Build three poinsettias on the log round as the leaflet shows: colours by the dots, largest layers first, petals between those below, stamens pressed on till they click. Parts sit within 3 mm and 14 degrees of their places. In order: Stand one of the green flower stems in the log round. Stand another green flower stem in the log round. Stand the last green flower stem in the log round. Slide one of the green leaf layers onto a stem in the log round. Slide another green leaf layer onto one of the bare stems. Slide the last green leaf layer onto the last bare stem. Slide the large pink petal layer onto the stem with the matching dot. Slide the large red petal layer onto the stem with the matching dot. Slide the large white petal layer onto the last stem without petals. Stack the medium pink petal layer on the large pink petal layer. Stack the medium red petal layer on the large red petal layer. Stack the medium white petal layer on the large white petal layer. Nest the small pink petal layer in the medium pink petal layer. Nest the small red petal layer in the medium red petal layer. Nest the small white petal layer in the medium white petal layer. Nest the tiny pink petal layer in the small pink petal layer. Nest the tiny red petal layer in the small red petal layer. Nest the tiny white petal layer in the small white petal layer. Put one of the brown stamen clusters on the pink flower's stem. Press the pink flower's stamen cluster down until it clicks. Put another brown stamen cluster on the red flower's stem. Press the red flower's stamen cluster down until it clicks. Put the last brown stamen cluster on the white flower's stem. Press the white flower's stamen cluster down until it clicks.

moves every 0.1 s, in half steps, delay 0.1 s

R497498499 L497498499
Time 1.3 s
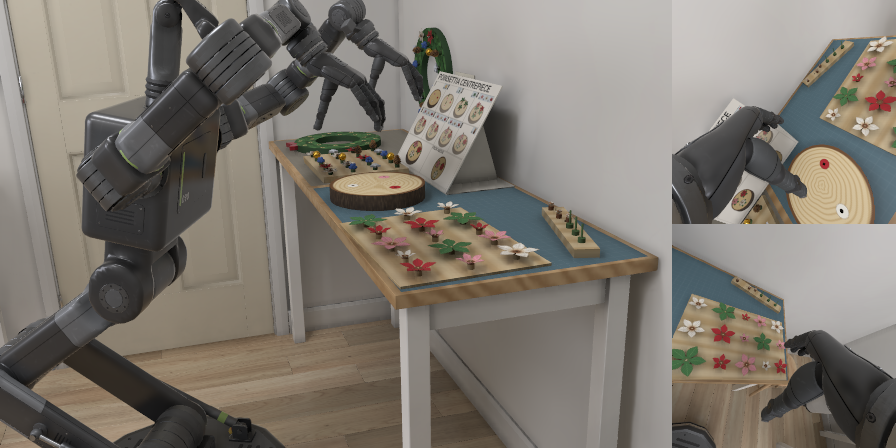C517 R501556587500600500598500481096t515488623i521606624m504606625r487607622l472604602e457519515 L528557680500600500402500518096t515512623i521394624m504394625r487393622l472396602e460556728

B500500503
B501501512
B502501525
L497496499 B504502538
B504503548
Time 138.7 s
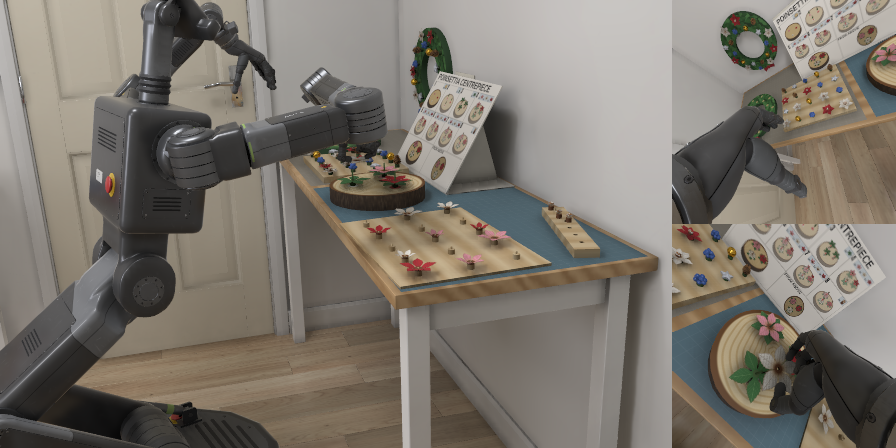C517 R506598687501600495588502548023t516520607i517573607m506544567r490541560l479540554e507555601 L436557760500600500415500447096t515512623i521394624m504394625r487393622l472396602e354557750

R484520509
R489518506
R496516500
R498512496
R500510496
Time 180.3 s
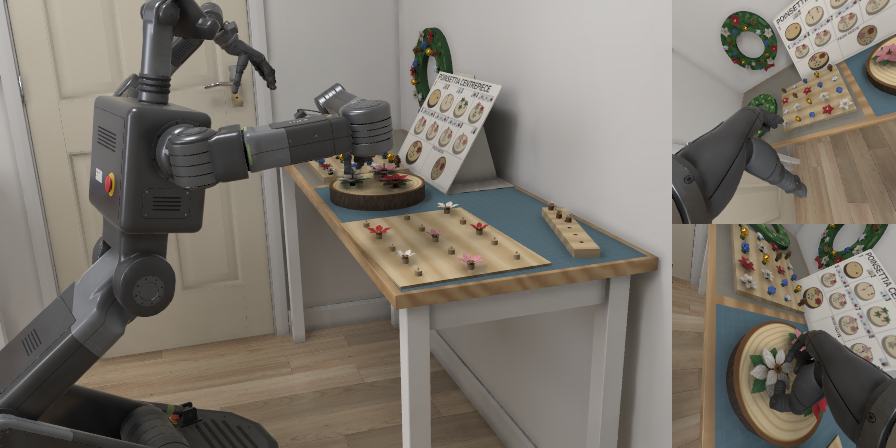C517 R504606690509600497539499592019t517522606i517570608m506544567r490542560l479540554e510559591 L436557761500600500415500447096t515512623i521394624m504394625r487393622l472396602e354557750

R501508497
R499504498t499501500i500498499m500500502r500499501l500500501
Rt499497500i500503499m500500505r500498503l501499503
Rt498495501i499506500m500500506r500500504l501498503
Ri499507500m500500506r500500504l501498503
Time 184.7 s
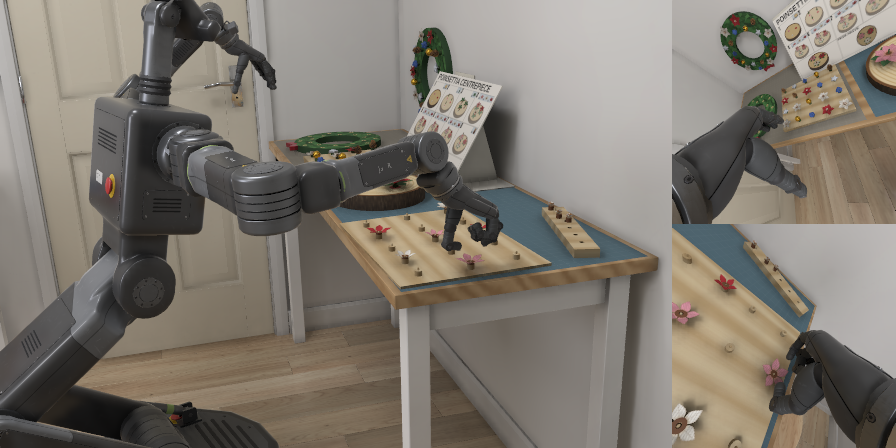C517 R555612558500600500596500529024t517520606i517574607m506544574r490540566l478540559e469567503 L436556760500600500415500447096t515512623i521394624m504394625r487393622l472396602e355557750

hold
hold
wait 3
R496498502
R497498504
hold
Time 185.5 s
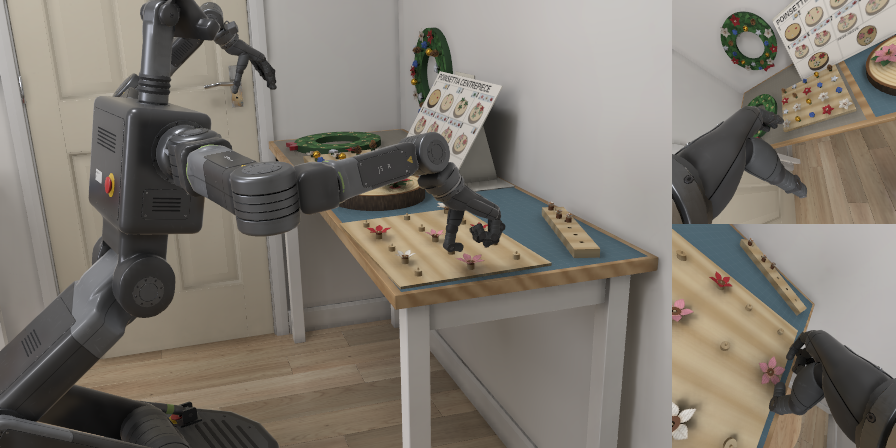C517 R555612557500600500596500529024t517520606i517574607m506544574r490540566l478540559e468567503 L436556760500600500415500447096t515512623i521394624m504394625r487393622l472396602e354557750

hold
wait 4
R499506498
R499514498
R499522498
R497522499
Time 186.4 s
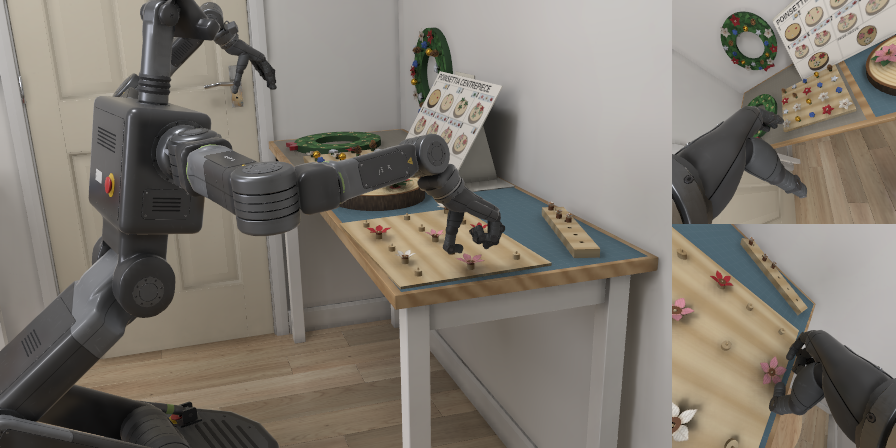C517 R555614557500600500596500529024t517520606i517574607m506544574r490540566l478540559e469567503 L436556760500600500415500447096t515512623i521394624m504394625r487393622l472396602e354557750

R497520499
R498516501
R500510500
hold
hold
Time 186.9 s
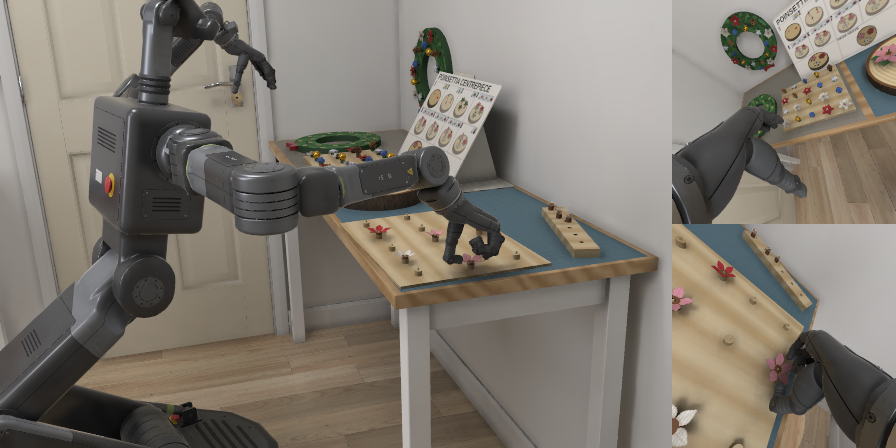C517 R555618557500600500596500529024t517520606i517574607m506544574r490540566l478540559e469567503 L436556760500600500415500447096t515512623i521394624m504394625r487393622l472396602e354557750

hold
Rt500505500i500495500
Rt501510500i501489500
Rt501510500
Rt500500499i500500499
Rt500500499i500500499m500500497r500500497l500500498
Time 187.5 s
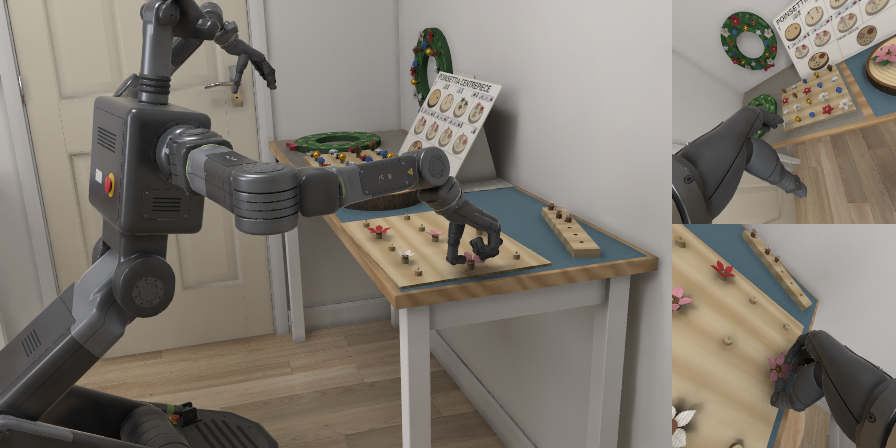C517 R555618557500600500596500529015t517526607i517567608m506544574r490540566l478540559e468567503 L436556760500600500415500447096t515512623i521394624m504394625r487393622l472396602e354557750

hold
Rt500502500i500498500m500500497r500500497l501500497
Ri500497499m500500497r500500497
R498494501t500503499m500500497r500500497l501501498
R498490501m500500497l500500498
